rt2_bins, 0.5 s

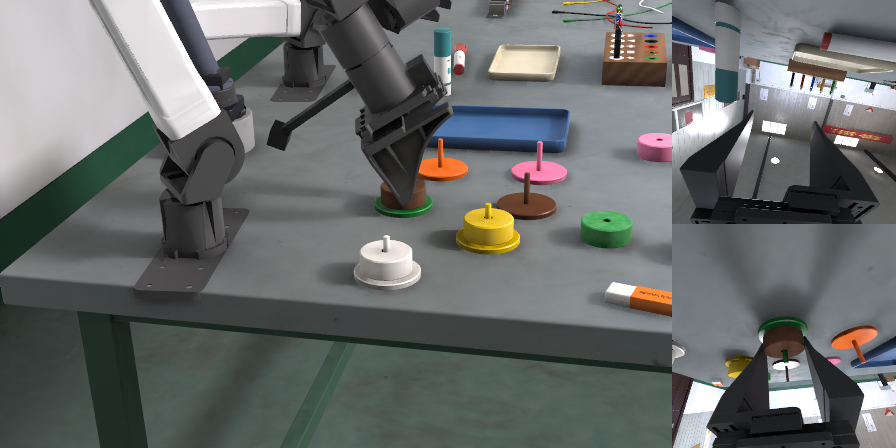R 261 -185 25, 48 6 -87, -14 99 -1, 49. L 268 316 108, 96 -15 -22, 16 99 2, 75. Camera 378 -1216 443, -17 90 -41, 99 16 -5

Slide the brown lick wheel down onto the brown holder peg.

0 132 130 163 131 124 127 106 128 128 128 128 128 128 0
